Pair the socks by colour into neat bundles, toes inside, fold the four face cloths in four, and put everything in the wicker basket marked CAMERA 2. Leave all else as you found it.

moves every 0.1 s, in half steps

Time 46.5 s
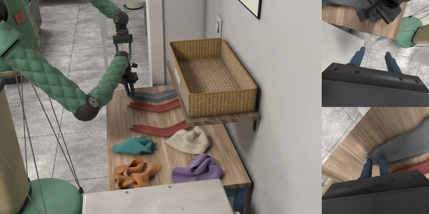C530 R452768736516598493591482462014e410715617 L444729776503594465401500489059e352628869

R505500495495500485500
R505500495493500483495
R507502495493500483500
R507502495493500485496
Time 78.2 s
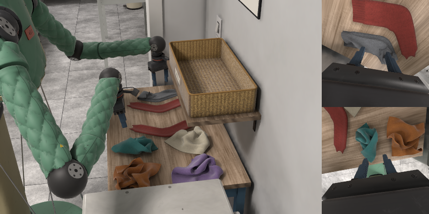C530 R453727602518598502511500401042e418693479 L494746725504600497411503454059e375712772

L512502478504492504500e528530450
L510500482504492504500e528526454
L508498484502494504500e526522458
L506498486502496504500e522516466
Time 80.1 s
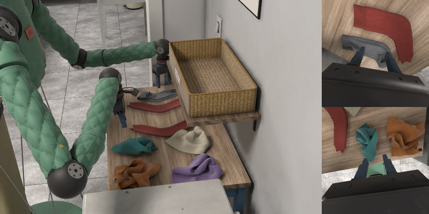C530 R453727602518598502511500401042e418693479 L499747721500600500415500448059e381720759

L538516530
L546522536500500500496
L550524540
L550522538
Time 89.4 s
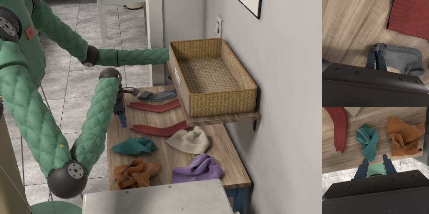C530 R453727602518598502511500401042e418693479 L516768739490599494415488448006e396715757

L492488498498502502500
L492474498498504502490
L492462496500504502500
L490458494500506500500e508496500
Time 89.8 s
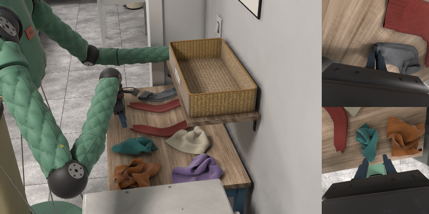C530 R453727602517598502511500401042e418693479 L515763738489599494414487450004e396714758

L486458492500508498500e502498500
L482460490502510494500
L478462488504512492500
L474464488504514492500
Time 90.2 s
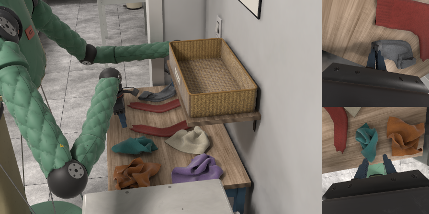C530 R453727602518598502511500401042e418693479 L512755736492600496410491456004e392714761

L470466488504514492500
L468472488504516492500
L468476488502518490500
L466478490502520490500
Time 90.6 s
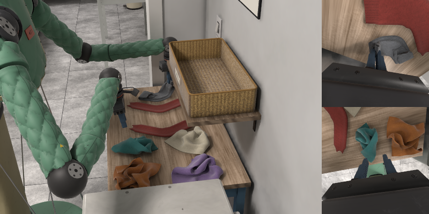C530 R453727602517598502511500401042e418693479 L506749734498600499406498467004e385713766

L464482490502522488500
L462484490502522488500
L460488490502522488500
L466490492502518490500
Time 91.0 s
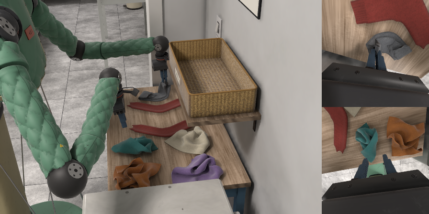C530 R453727602518598502511500401042e418693479 L498746732507600501402507483004e376712772

L474494492502514494500
L486496496
hold
hold
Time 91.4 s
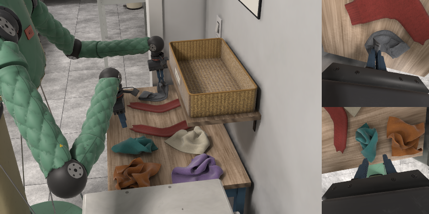C530 R453727602518598502511500401042e418693479 L495746731510600501401510489004e373711775

hold
L488496498500506496500
L478498498500510490500
L466500496500514486500
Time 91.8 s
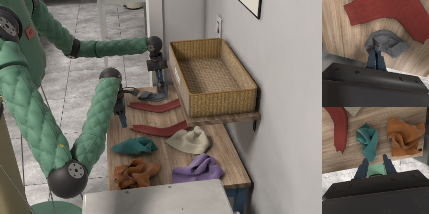C530 R453727602517598502512500401042e418693479 L493746731513599501401513492004e369710776

L460502496500518484500
L458506496500520484500e446496520
L460508496500520484500
L460512494498520484500
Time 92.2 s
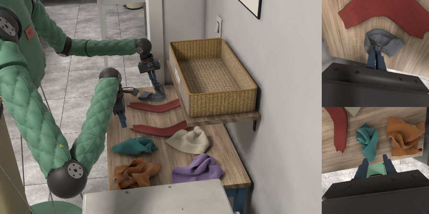C530 R453727602518598502511500401042e418693479 L485748730524597498403524506004e357709782

L460512496498518482500
L462516496498516482500
L462520500498514482500
L464524502498514484500
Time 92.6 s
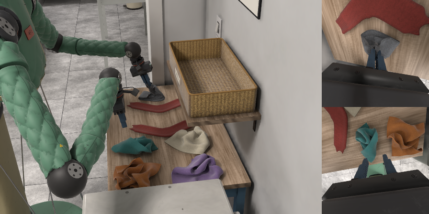C530 R453727602518598502511500401042e418693479 L477752730535593493408536516004e343705787

L466526502496514484500
L472526502496512484500
L474528504496510484500e454494502
L480526504498508488500
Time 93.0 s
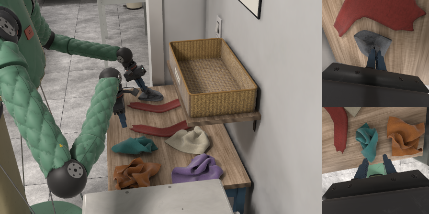C530 R453727602518598502511500401042e418693479 L471758731545588487415547523004e331701789

L486518502498504492500
L492506500500502496500
hold
hold
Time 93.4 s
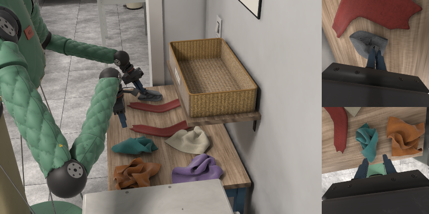C530 R453727602517598502511500401042e418693479 L469761731548587486417550525004e328701790

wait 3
L500498498
hold
hold
L498496498
hold
hold
L496498498
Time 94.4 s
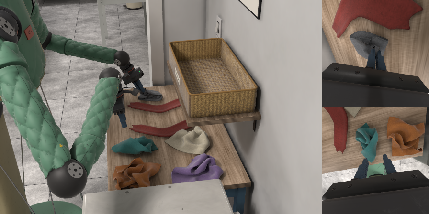C530 R453727602518598502511500401042e418693480 L469761731548587486417550525004e328701789

L494498498
L490498500
L488500502
L490500502
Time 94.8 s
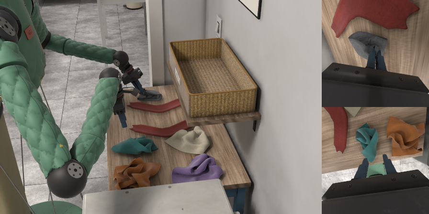C530 R453727602518598502512500401042e418693480 L467761731548587486417550525004e326700790

L492498500
hold
hold
hold
L496498500500500500510
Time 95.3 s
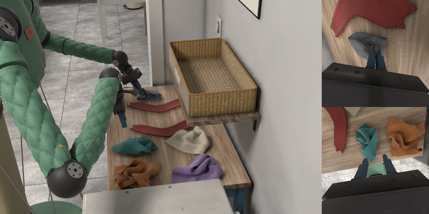C530 R453727602518598502511500401042e418693480 L467762731548587486417550525004e326700790

L492498500500500500515
L490496502
L488496502500500500509
L486494502500500502500
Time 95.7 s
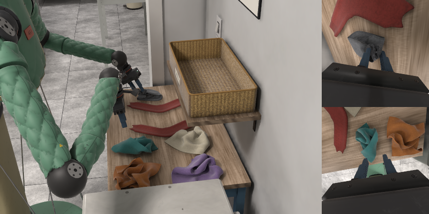C530 R453727602518598502511500401042e418693480 L465762732547587486417550525028e324698791

L484486502502500506505
L484468502504500512500
L486454502506500518510e530486514
L490450500506498520500
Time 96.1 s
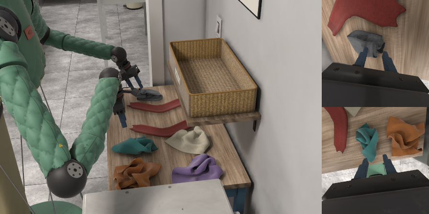C530 R453727602518598502511499401042e418693479 L462756733540591488413542526043e327695794

L494458496506498520512
L502462492506496520500
L508466490504494520513
L512470486504492520500
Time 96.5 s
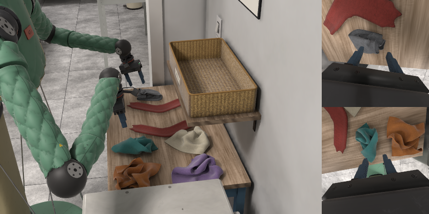C530 R453727602518598502511499401042e418693479 L462749732527596493407528524068e336695795

L516472480504492520513
L522474476504492520500
L526476472504492520512
L532480468506494520500
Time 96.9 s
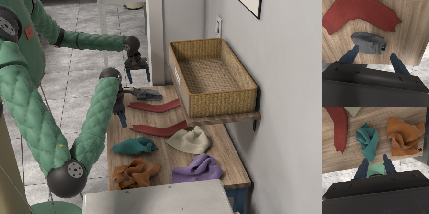C530 R453727602518598501511499401042e418693480 L467744728513599496403513519093e350700790

L536482466506494520507
L530488470504494516500
L522492478502496512500
L512494488
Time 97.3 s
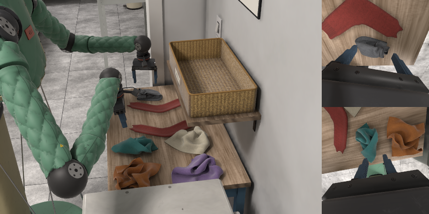C530 R453727602517598502512500401042e418693480 L474742722500600500401500515100e365705783

hold
hold
hold
L502498496498494500497
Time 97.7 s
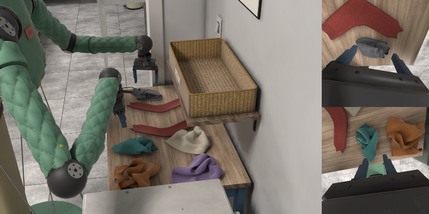C530 R453727602518598502511500401042e418693479 L475741721500600500401500515100e366705783

L506498492496486498495e504520480
R500500500 L508498488494480496500
R498500502 L510498486492476496496
R498500502 L512498482492474496500
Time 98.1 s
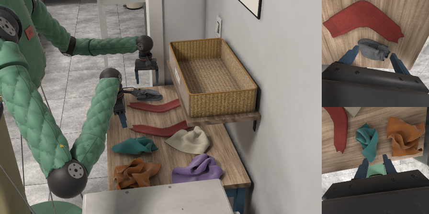C530 R453727602517598502511500401042e418693480 L477741719502600495400502502091e365709779

R498502504 L514498480492472494497
R498504506 L516498480492472494500
R500504506 L516498476490474496497
R500504506 L516498476490474496500
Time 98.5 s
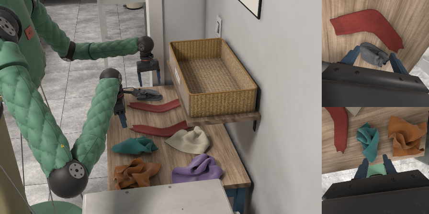C530 R453728603517598502512500401042e419694481 L480742715507599490402505482085e365714773

R500506508 L516498474490472494496
R500506510 L518498476492472494500
R500506510 L518498474492474494497e508532456
R500508510 L518500472490474494500
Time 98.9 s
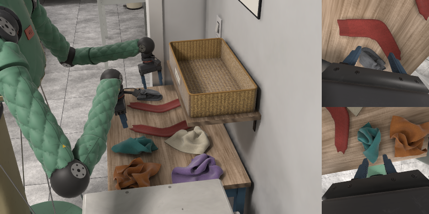C530 R454730605518598502511499401042e419696483 L484742710513598485408507462078e365720766

R500508512 L520500470490474496496
R500508514 L520498470492474496500
R500510514 L520500472492472494497
R500510516 L520500470490472494500
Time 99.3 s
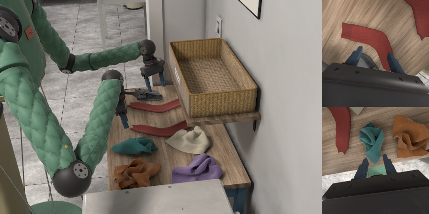C530 R454732608517598502512500401042e420698486 L489742703520596482418506443071e365726757

R500510516 L520500470490474494497
R500512518 L522500468490474494500
R500512518500500500497 L522500466492472496496
R502512518 L522500466492472496500
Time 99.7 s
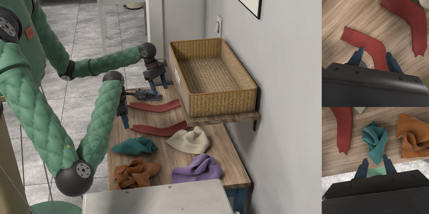C530 R455735612517598502511500401042e421701490 L494743697527594480431504428064e366732747

R502512518 L522500466490474494497
R502512520500500500497 L522502466490472494500e508524438
R502510520 L524500468492472494496e510522436
R502512524 L524502464494472494500
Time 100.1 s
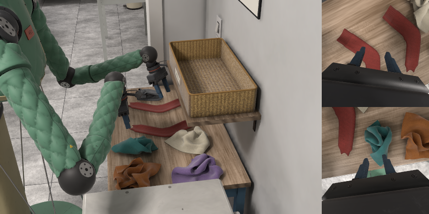C530 R456738616517598501511499401039e422703494 L500744690535591480447501415057e367737735

R502514528 L524504460494474492495
R504516538 L526506454496474490500
R506518546 L528510452498472490495
R508520556e522520554 L530514446498472490500
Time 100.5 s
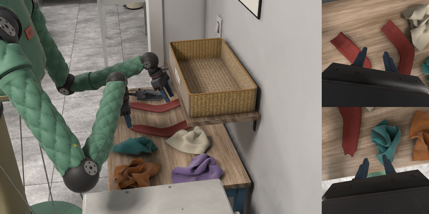C530 R457742624517599501511499401039e424707501 L506746680544588485465501406047e368741722

R508522562500500500497e524522560 L532516442498472490496
R510524566500500500497e522524564 L532518440498472490500
R510524564e518522562 L530520446500474490500
R506512540 L516512466500484494500e516500474
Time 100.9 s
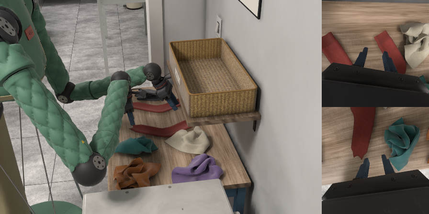C530 R459748637517599501511499401036e428712515 L513750668552585493485501401043e369744706

R500502514 Le518492524
L498496502e520488548
R496496502 Le522486550
R500504516 L506502492500494498495e520492520
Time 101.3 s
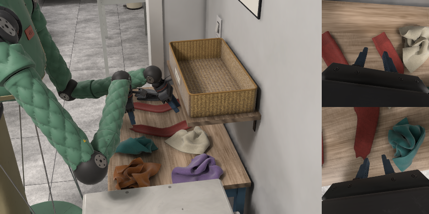C530 R460748639517599501511499401036e429713516 L514751666553585495488502401043e372742713

R506518538 L520516472498484494500e518500470
R506520542 L522518466498482494500e518500468
R504510522 Le526490512
L502498498500498498500e532482556
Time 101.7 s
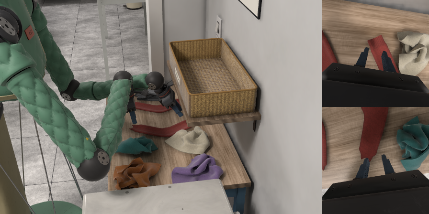C530 R461752646517599501511499401036e430715523 L517754661556583500497501400038e375741712

Le534476566
Le536472566
Le538468564
Le538468560
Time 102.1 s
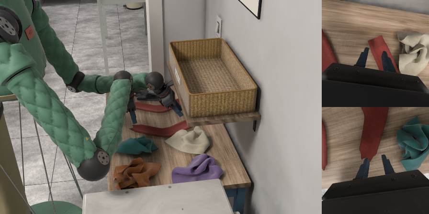C530 R461752646517599501511499401036e430715522 L517754662556583500498501400038e381736726

R498498500 Le540466558
L498496500500500500495e540464554
R500506512 L504504492498492498500e532480522
R504520528 L518514482498482494500e530494486
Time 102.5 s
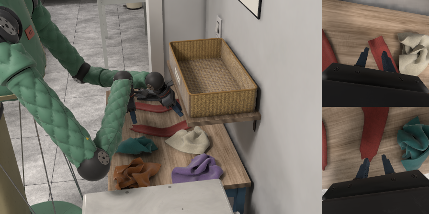C530 R461752647517599501511499401036e430715523 L518754661557582501500501400038e387730736

R504520528 L518518478498484494500e532494484
R502510514 L510506488500492496500e534480510
Le532472530
Le532472530
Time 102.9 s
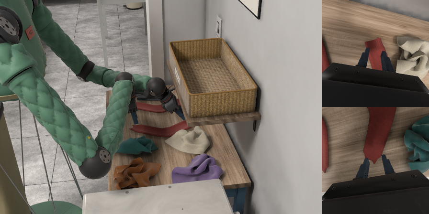C530 R462755650517599501511499401036e430716527 L521757659559580505508501400033e393727738

R500510506 L506506498500498500500
R504528516 L518520496498494498500e510508472
R506540518 L524530494498494498500
R504542514502500498500 L522532498
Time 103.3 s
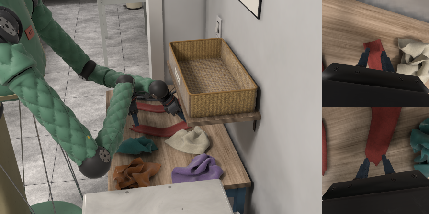C530 R463761653517599501511499401036e429718529 L524761658560580506511500401033e395727736

R502536508 L516526498
R500526504 L506522498
R498516500 L500514500
R498508498 L498506500500500500497
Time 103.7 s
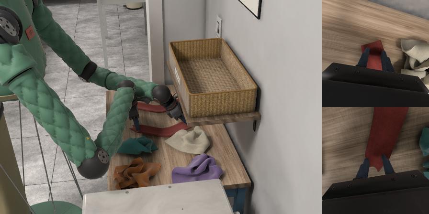C530 R463767654518598502511500401036e428719530 L526767658560580506511500401033e395727734

R498502498 L498500500500500500496
hold
L500500500500500500503
hold
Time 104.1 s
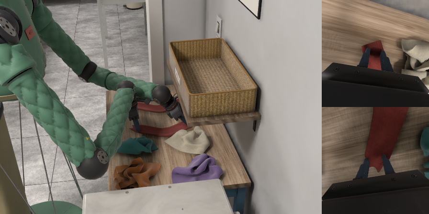C530 R463768654518598502511500401036e427719530 L526767658560580506511500401030e395727734

hold
hold
hold
R498498500500500500495 L498498500500500500496
hold
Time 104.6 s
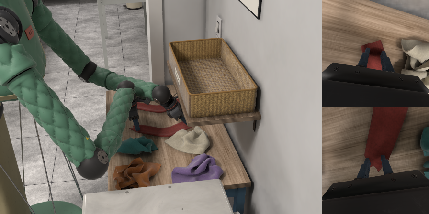C530 R463768654518598502511500401031e427719530 L526767658560580506511500401028e395727734

hold
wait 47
R498498500500500500490 L498500498500500500491
hold
hold
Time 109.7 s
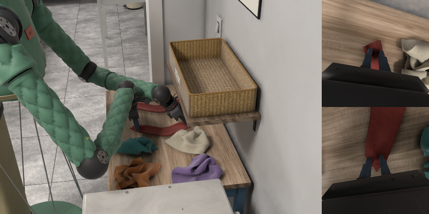C530 R463768654518598502511500401021e427719530 L526767658560580506511500401019e395727734

R500500498
R500500498500500500492 L498500500500500500492
hold
hold
hold
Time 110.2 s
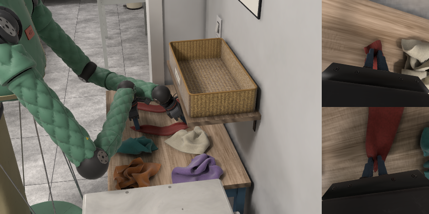C530 R463768654517598502511500401014e427719530 L526767658560580506511500401011e395727734

R498500500500500500493 L498500500500500500495
hold
hold
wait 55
R492492502 L492492502502500498500
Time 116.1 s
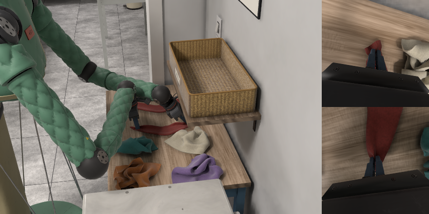C530 R463768654517598502511500401004e427719530 L526767658560580506511500401004e395727734

R484482504 L484482504502500496500e498496512
R476468508e508496508 L476468508500500492495e500486534
R470458512e510496512 L472456512500500488500e506472552
R470454516e508498518 L472452516502500488500e512466558
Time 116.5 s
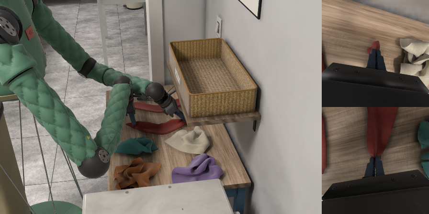C530 R458761656517598502511500401004e428719531 L521760660565575507511500401003e394725742

R472454520e508500522 L474452518502500490500e516462560
R476454522e512500528 L476454520500500490500e516458560
R478454524 L480454522500500490500e518454560
R482456526 L482456526502500492500e518452558
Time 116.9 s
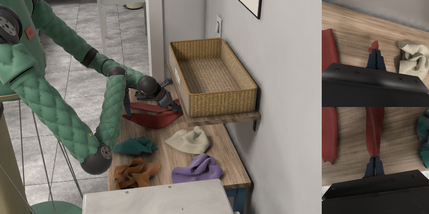C530 R454752661517598502511500401004e430720536 L517751665571570508511500401003e396716755

R484456530 L486456530502502492500e518450556
R490458534 L490460536e508458548
R494462538 L494462540e500470538
R494470544 L496468542e498472534
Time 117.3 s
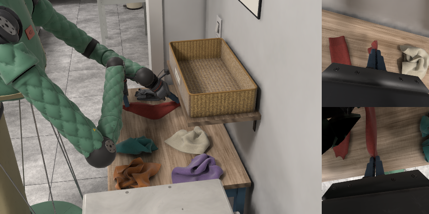C530 R452744669517598502511500401004e433719545 L515743673573568508511500401003e397707766

R498478544 L498476544e504464540
R508486546 L508486546e506462538
R518494548 L518496546500500500500e512460534
R526502542 L526500544e514464524
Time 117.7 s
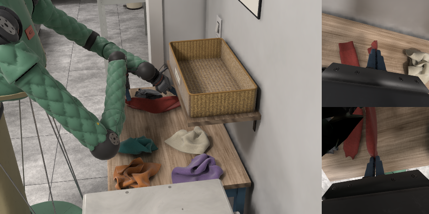C530 R454742680517598502511500401004e436719556 L518741684573568508511500401003e397699775

R528504534 L528504536e518466518
R526510526 L526510526e518478508
R522514520 L522514518e512492500
R512518520 L510516520500500502500e504496502
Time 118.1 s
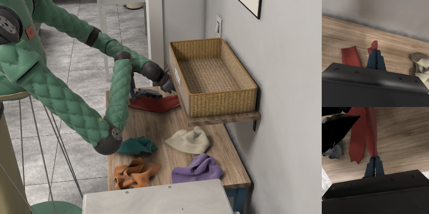C530 R460745686517599501511500401004e437718562 L523744689572568508511500401003e399694778

R500514524 L500514524500500504500
R494514530 L494514530500500504500
R494514530 L494514530500500504500
R494514530 L496514530500500506500
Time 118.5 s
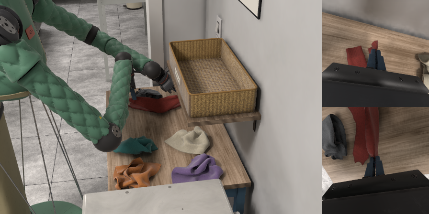C530 R459749692517598502511500401004e437719567 L523748696570571508511500401003e397693781

R494514530 L496514528500500508500
R494516528 L496514528500500508500
R496516526 L494516528498500506500
R494516526 L494518528498500506500
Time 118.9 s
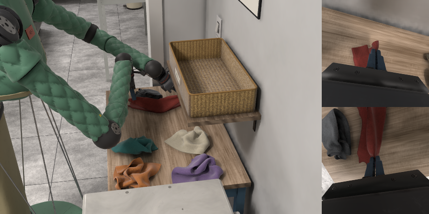C530 R459753699517598502511500401004e435719573 L522752703566575507511500401003e395691783

R496518526 L494518526500500506500e502490508
R496520524 L496520524500500506500
R496522524e498498526 L496522524500500506500
R494524520e498498524 L496524520500500506500
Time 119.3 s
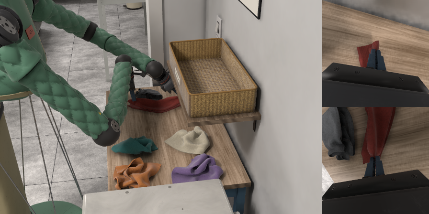C530 R458758704517598502511500401004e434720578 L521757708563578507511500401003e394689786

R496526518e496500524 L496524518500500506500
R496528516e494502522 L496526516
R496528514 L496526516500500504500
R496522510 L496522510
